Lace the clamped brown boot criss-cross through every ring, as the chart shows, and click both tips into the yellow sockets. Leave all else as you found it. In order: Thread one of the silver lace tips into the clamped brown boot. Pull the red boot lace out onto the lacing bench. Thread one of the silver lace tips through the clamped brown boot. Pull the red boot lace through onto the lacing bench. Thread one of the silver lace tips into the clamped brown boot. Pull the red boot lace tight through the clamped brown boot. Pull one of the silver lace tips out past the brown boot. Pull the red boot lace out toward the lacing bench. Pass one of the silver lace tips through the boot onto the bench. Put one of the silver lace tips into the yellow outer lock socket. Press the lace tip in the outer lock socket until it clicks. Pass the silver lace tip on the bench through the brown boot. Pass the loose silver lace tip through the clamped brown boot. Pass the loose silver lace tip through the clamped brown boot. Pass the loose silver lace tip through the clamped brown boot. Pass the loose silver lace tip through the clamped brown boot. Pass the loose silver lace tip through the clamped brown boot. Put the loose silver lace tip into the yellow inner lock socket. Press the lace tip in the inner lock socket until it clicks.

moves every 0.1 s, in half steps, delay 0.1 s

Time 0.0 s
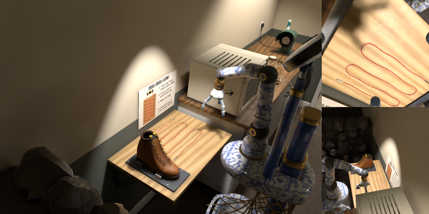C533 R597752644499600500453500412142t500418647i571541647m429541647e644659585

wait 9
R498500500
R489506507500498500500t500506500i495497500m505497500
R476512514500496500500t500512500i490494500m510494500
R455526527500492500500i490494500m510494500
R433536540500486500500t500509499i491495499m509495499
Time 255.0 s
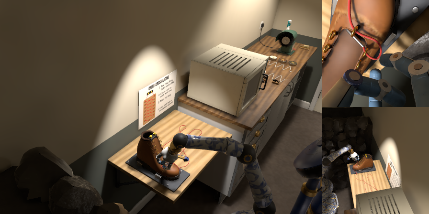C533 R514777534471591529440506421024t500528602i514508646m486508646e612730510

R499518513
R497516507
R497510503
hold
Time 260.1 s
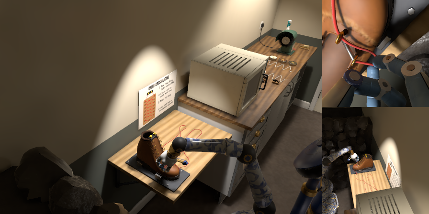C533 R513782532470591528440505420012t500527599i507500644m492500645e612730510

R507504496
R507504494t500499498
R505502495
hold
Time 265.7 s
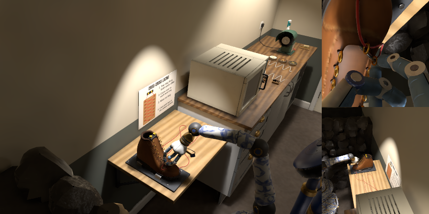C533 R520777539446583490452459423019t500528601i511506647m490506647e630726517

R502506501501524504500t500500501
R502502501500514502500
R500502500502506500500t500500502m501498500
R500500500t500500501
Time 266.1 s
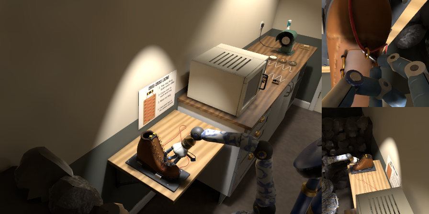C533 R520778540443582500440458431020t500528601i511506647m489507647e632724511

Rm500499500
Rt500500499
R500500500498500500500t500500498
R497506503493500497500m500501500
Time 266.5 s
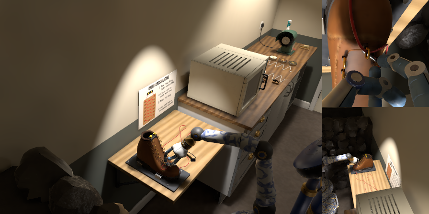C533 R520779540443582501440459432019t500528602i511506647m490505647e632724511

R495510505490500492500
R495512505490500492500
R497510505492502494500t500500501
R499508504t500500502
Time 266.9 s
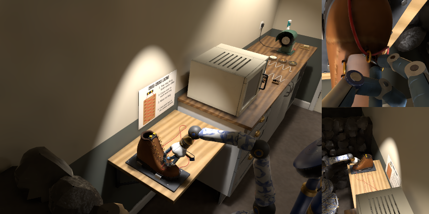C533 R519780541447584496438457434019t500528600i511506647m490506647e629726514

R499506502
R498504500
Rm500499499
Rt500500499
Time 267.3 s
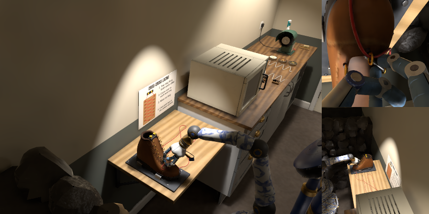C533 R519781541447585495437457435019t500528602i511506647m490506646e628726516

Rt500500498m499499500
hold
R500502500m499499501
Rm499499502
Rt500500501
Rt500500502
Rm498499502
Rm497499501
Ri496498500m501498500
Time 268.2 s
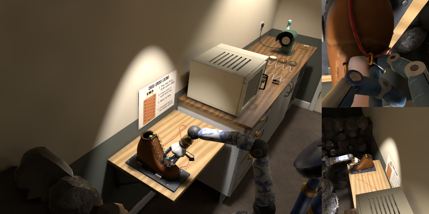C533 R519781541447585495437457435019t500528602i511506647m490506647e628726516

Rt500500499m504496500
Rt500500498m506495499
Ri497499499m508494497
Ri496498498m509493496
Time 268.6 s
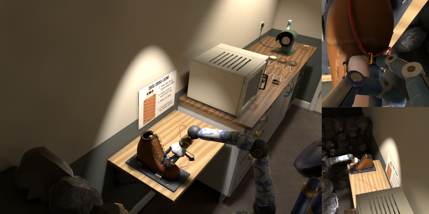C533 R519781541447585495437457435016t500528601i509505648m492505648e628726516

Ri494498497m509493494
Rt500500501i492497496m509494493
Rt500500502i491498496m507495494
R500506500i490498495m507497494
Ri489498495
Rm509499495
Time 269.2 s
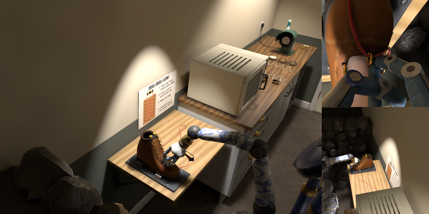C533 R519781541447585495437457435014t500528602i507504647m492503646e628726516

Rt500500499i489499495m510499496
hold
hold
hold
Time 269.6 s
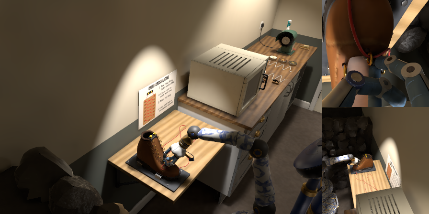C533 R519781541447585495437457435014t500528601i506504646m492504646e628726516

R500502500502498500500
R500500502505494497500
R499500502507492494500
R497500503511490493500
R498498500515488492500
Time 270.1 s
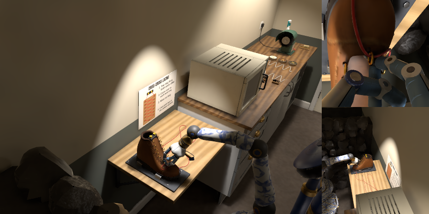C533 R519781541449586496438460432015t500528601i506505646m491504646e627727516

R498498500519494494500
R500498498521502495500
R501498498524506497500
R501498498524506497500
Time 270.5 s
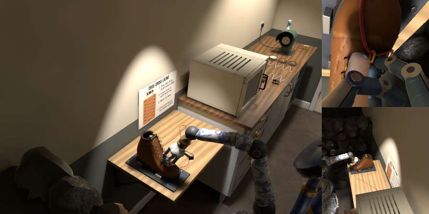C533 R519781541453588505440472425014t500528602i506505646m492504646e626726514

R501498498520506497500
R502500500514504499500
R504500501
R505500503
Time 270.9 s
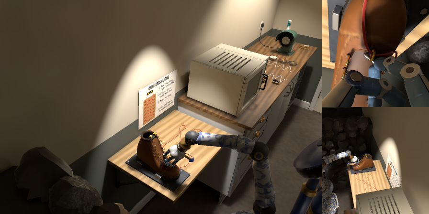C533 R520781541455587518437483424012t500528601i504504646m493503646e626725509

hold
hold
hold
R504494499
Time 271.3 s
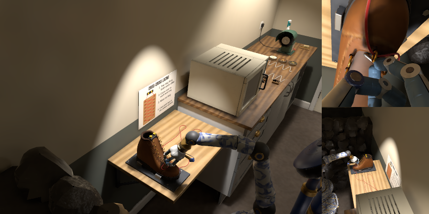C533 R520781542455587519437484424012t500528602i504504646m493503646e627725509

R508486498
R509480496
R507478496
R507480496
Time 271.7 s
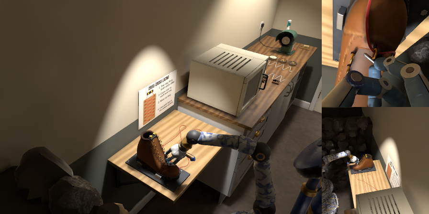C533 R521778541455587519437484424012t500528601i504504646m493503646e628724508

R508482498
hold
hold
hold
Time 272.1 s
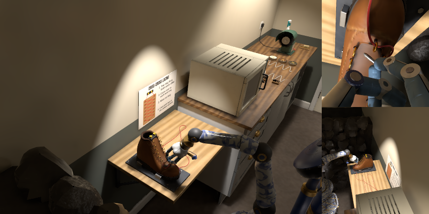C533 R523775541455587519437484424012t500528601i504504646m493503646e629724507

R502498500
R504498501
R505494503
R504494501
